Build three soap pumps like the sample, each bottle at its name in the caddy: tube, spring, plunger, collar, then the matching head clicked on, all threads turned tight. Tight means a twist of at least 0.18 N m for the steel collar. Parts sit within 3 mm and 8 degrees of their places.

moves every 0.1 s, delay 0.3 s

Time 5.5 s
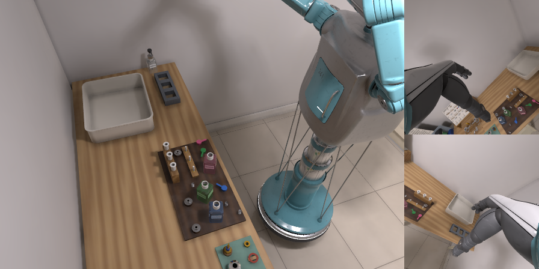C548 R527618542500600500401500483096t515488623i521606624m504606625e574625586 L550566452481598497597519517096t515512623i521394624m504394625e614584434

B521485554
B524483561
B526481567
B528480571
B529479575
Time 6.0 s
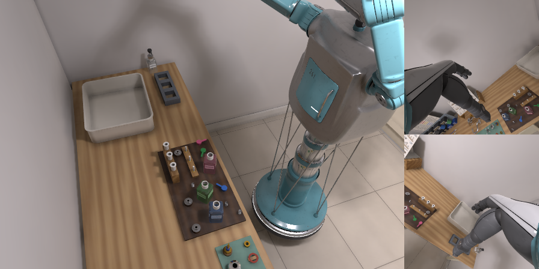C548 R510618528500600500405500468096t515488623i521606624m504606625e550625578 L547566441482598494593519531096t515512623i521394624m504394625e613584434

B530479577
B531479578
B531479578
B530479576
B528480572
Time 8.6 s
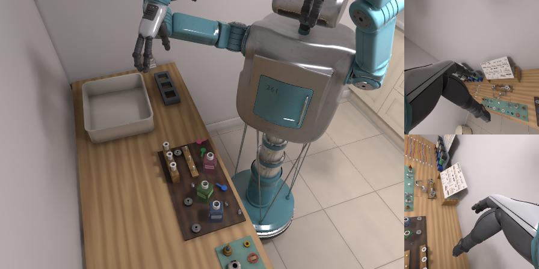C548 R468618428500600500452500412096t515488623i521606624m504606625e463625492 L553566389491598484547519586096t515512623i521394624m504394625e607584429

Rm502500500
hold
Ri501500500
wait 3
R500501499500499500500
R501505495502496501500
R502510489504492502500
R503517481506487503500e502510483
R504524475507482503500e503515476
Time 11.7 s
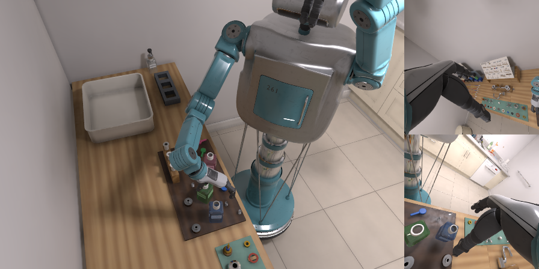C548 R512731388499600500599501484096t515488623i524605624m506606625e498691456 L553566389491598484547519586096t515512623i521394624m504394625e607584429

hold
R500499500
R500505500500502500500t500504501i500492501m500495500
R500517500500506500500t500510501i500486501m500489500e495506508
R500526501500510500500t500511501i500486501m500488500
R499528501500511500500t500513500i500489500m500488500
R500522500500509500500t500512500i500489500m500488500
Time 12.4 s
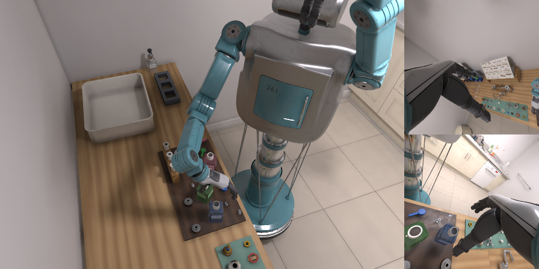C548 R513734388500600500599500484096t515489623i524603625m506605625e499693457 L553566389491598484547519586096t515512623i521394624m504394625e607584429

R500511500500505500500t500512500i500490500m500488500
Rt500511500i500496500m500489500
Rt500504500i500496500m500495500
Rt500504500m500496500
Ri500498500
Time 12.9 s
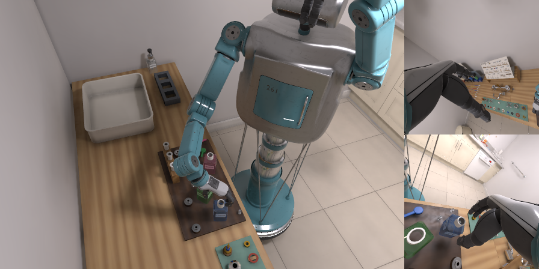C548 R513745388500600500595500469062t515507624i524583626m506586625e499698461 L553566389491598484547519586096t515512623i521394624m504394625e607584430

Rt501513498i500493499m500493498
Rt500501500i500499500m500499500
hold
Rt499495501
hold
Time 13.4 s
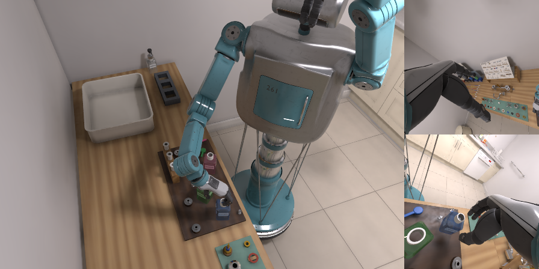C548 R513745388500600500595500469047t515516624i524578625m506578625e499698461 L553566389491598484547519586096t515512623i521394624m504394625e607584430

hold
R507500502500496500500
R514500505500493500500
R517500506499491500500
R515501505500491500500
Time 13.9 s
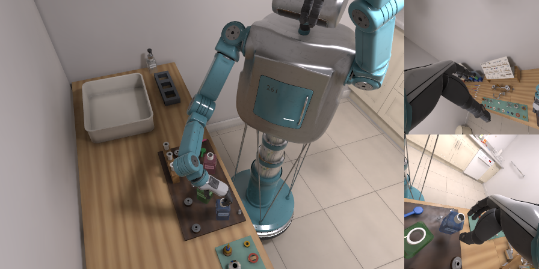C548 R513745388500600500595500469048t515515625i524578626m506578625e499698461 L553566389491598484547519586096t515512623i521394624m504394625e607584430

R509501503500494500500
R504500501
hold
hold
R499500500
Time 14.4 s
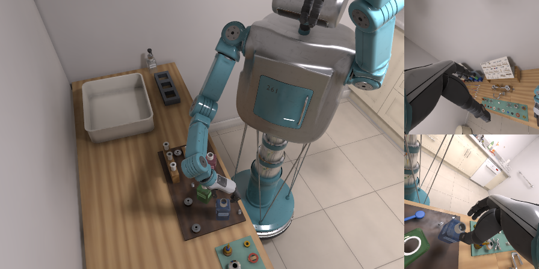C548 R520745390500600500598500482048t515515625i524578626m506578625e501699461 L553566389491598484547519586096t515512623i521394624m504394625e607584430

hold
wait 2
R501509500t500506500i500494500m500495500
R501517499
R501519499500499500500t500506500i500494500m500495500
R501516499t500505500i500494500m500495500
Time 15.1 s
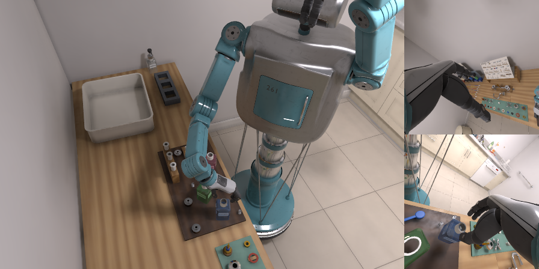C548 R520745390500600500598500482048t515515625i524578626m506578625e501699461 L553566389491598484547519586096t515512623i521394624m504394625e607584430

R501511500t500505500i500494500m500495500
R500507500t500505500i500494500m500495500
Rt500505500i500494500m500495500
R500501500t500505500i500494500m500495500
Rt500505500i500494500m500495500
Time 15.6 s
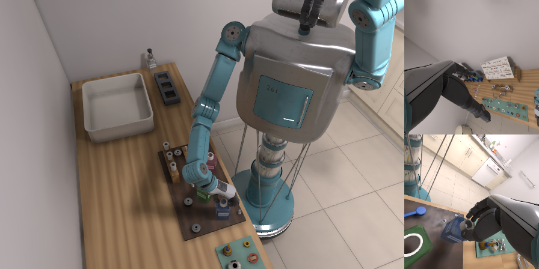C548 R521754390500600500599500483030t515524625i524568626m506569625e503700460 L553566389491598484547519586096t515512623i521394624m504394625e607584430

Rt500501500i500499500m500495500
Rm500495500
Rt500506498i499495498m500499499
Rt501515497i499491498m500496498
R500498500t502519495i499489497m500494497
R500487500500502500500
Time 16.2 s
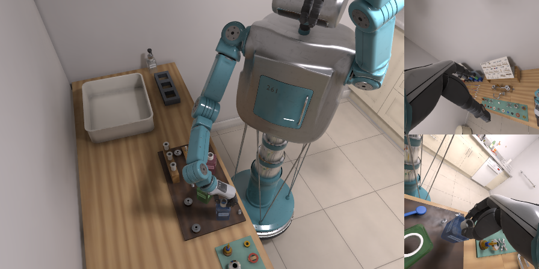C548 R521754390500600500599500483022t515526625i524563626m506562626e504700460 L553566389491598484547519586096t515512623i521394624m504394625e607584430

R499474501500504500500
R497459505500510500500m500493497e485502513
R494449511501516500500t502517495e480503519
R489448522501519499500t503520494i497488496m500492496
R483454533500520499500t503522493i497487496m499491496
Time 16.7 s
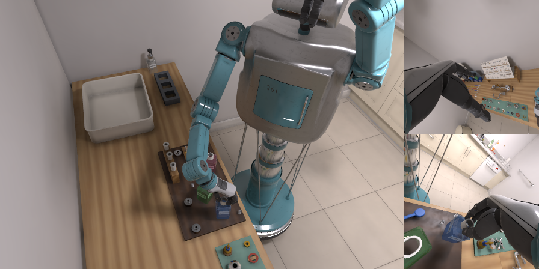C548 R520749390500600499598500480018t515529625i525562626m506563625e502700462 L553566389491598484547519586096t515512623i521394624m504394625e607584430

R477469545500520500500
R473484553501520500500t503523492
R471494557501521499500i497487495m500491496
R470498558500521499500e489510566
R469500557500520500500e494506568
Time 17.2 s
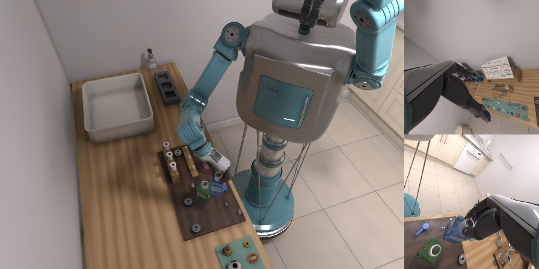C548 R513725404500600499586500449018t515529625i525562626m506562625e491705479 L553566389491598484547519586096t515512623i521394624m504394625e607584428

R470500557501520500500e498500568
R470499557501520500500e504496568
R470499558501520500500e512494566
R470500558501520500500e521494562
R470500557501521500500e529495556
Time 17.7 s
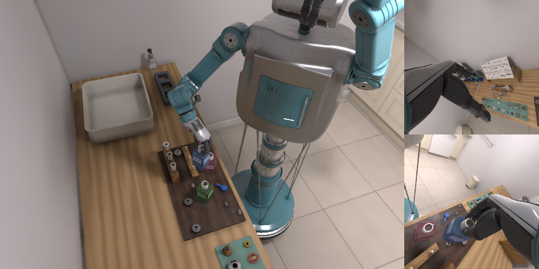C548 R498723435500600499561499420018t515529624i524562626m506562625e487709514 L553566389491598484547519586096t515512623i521394624m504394625e607584429

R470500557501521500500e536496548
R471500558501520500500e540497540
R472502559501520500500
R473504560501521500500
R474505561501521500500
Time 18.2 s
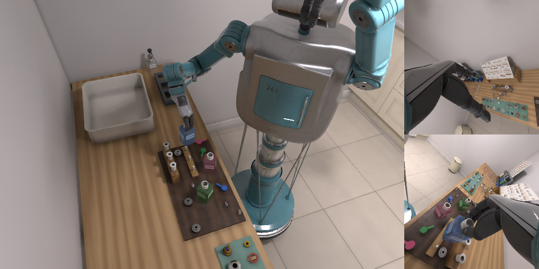C548 R481722469500600499523499403018t515529624i524562626m506562625e504706549 L553566389491598484547519586096t515512623i521394624m504394625e607584428

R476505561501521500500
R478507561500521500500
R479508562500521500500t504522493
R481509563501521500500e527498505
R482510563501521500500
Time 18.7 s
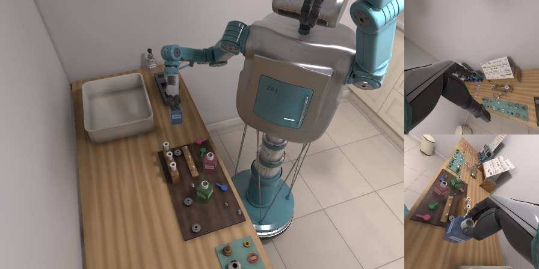C548 R469723498500600500489500401018t515529624i524562626m506562625e521704559 L553566389491598484547519586096t515512623i521394624m504394625e607584428

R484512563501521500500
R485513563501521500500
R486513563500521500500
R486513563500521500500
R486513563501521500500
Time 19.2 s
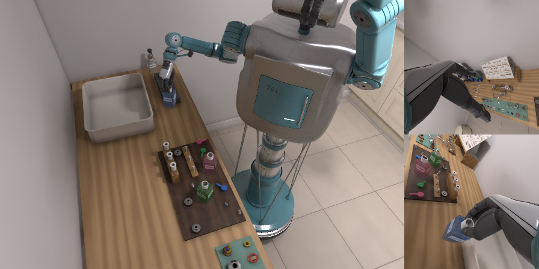C548 R460727531500600500453500412018t515529625i524562626m506562625e534702563 L553566389491598484547519586096t515512623i521394624m504394625e607584428

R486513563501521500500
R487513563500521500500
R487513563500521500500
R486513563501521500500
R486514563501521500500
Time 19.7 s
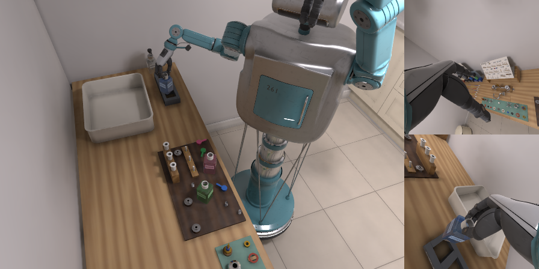C548 R453733564500600500423500436018t515529625i524562626m506562625e536699565 L553566389491598484547519586096t515512623i521394624m504394625e607584428

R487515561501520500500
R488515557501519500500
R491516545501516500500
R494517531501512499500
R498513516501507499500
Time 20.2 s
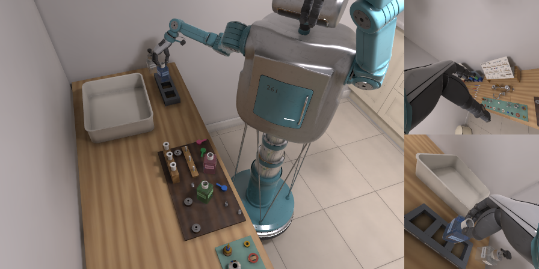C548 R446739597500600499405499468018t515529625i524562626m506562625e526694569 L553566389491598484547519586096t515512623i521394624m504394625e607584428

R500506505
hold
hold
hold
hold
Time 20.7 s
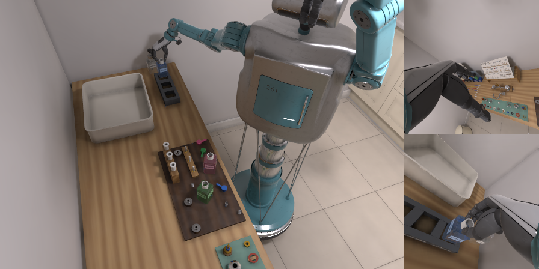C548 R443745612500600500401500486018t515529625i524562626m506562625e518690570 L553566389491598484547519586096t515512623i521394624m504394625e607584428

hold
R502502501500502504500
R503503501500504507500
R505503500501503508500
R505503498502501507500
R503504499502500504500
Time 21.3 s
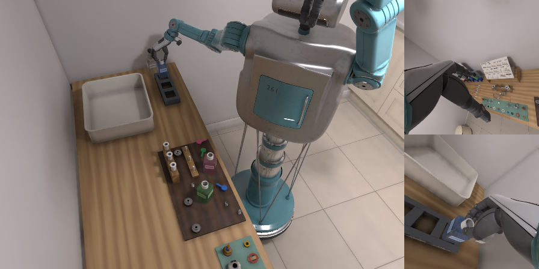C548 R443746612497600500401497488018t515529625i524562626m506562625e521693569 L553566389491598484547519586096t515512623i521394624m504394625e607584428

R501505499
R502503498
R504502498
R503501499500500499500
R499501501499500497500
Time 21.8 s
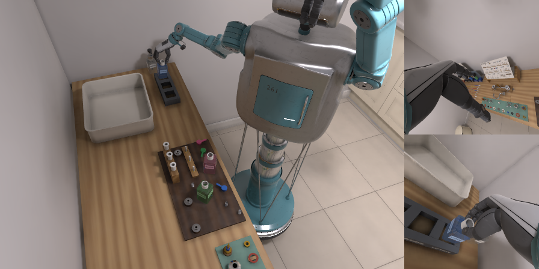C548 R444747611489599503401489489018t515529625i524562626m506562625e525696567 L553566389491598484547519586096t515512623i521394624m504394625e607584429

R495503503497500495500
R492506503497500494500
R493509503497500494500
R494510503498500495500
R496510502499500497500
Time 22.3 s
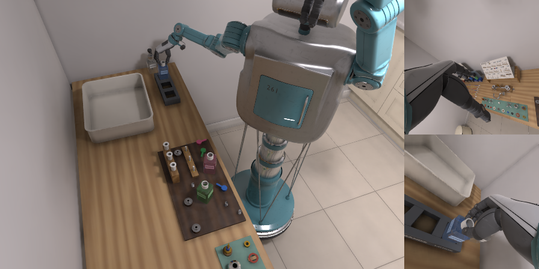C548 R444749611494600500401494490018t515529625i524562626m506562625e520694568 L553566389491598484547519586096t515512623i521394624m504394625e607584428

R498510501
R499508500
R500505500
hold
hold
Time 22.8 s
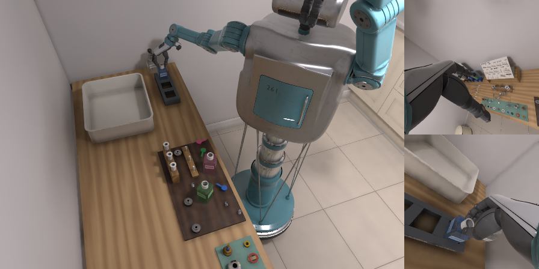C548 R442754612500600497401499490018t515529625i524562626m506562625e513691569 L553566389491598484547519586096t515512623i521394624m504394625e607584428

Rt503519494i498488496m500493497
Rt503521493i498487496m500492497
Rt503522493
hold
Rm499491497
hold
Rt502517495i498490497m499493498
R500502500500499500500t501506499i499497499m500498499
Rt500499500i500501500m501501500
Rt500499500i500501500m501502500
R500499500500501500500t500499500i500502500m501502500
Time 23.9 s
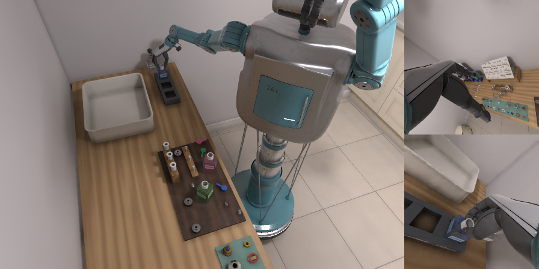C548 R442755612500600497401499490018t515529625i525562626m506562625e512691568 L553566389491598484547519586096t515512623i521394624m504394625e607584428

R500486499t500498500i500502500m500503500
R501472497500498500500t500495500i500507500m500506500
R507473486500488500500t500490499i499512499m500511500
R512483474500477500500t500489499i499513499m500512500
R514491468500470500500t500493500
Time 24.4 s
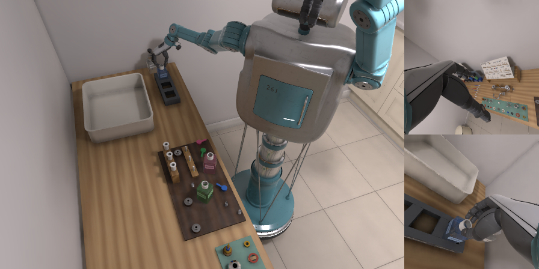C548 R442751612499600497401499489024t515526625i525565626m507565625e514691569 L553566389491598484547519586096t515512623i521394624m504394625e607584428

R514495466500466500500t500497500
R514498466500464500500i500501500
R514499466500464500500
R514499466500465500500
R514500466500465500500
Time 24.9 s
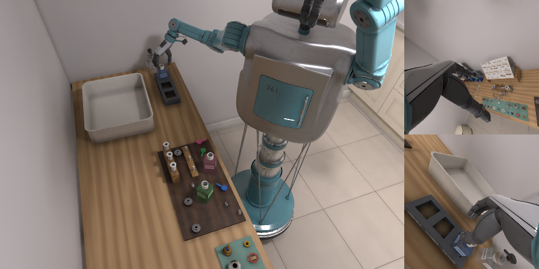C548 R448744598500600499416500445048t515515624i524579625m507578625e521691570 L553566389491598484547519586096t515512623i521394624m504394625e607584429

R514500467500464500500
R514500467499464500500
R514500467499465500500
R513500466500465500500
R514500466500465500500
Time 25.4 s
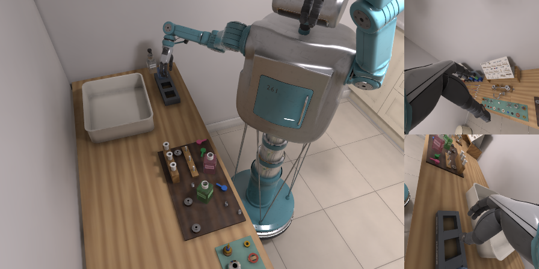C548 R455743580500600500467500406048t515515624i524579625m507578625e521691570 L553566389491598484547519586096t515512623i521394624m504394625e607584429

R514500467500465500500e496496502
R514500467499465500500e495494503
R514499465499468500500e496492505
R518499456500480500500e505496504
R523500447500492499500e515505500
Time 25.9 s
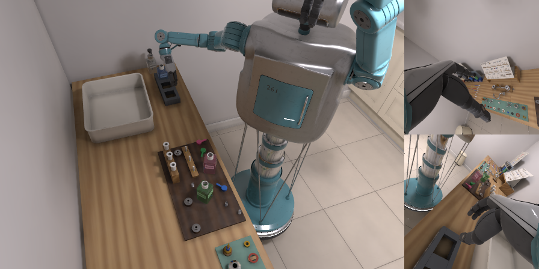C548 R463743562500600501531501405048t515515624i524579625m507578625e519691570 L553566389491598483547519586096t515512623i521394624m504394625e607584428

R526500441
R525500440
R524499440
R524499440
R525500439
